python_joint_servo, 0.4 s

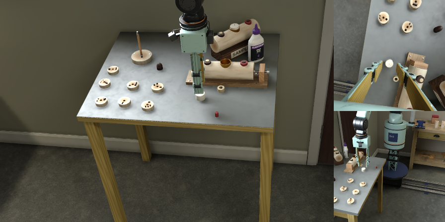R joints 6 53 85 0 41 -11, 916 -100 75, 0 0 -100, 8 -100 0, 55. Torso joints 148. Camera 636 1213 1109, 23 -72 -65, -97 -20 -12
arm.servo_j([0.112, 0.929, 1.491, -0.003, 0.723, -0.190])
arm.gripper.move(0.055)
torso.move(0.148)

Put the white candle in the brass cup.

arm.servo_j([0.112, 0.953, 1.491, -0.002, 0.698, -0.191])
